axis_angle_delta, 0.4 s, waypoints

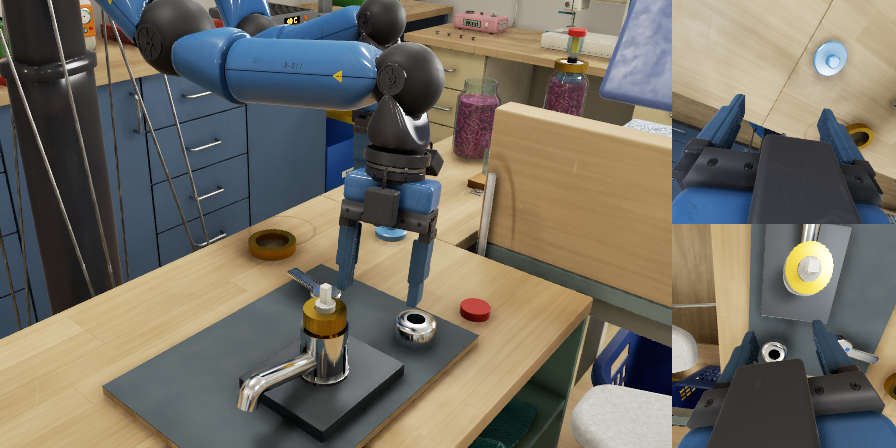R 677 -364 110, 0 -22 -98, -100 0 0, 70. L 532 23 101, 0 0 -100, 0 -100 0, 94. Base. Camera 865 -967 499, -33 83 -45, 92 38 3

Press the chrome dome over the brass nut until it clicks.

right position: 2.8 4.9 -1.9; rotation: -0.20 -0.07 0.98 41.0
left position: -0.1 0.0 0.0
base: 0.0 0.0 0.0
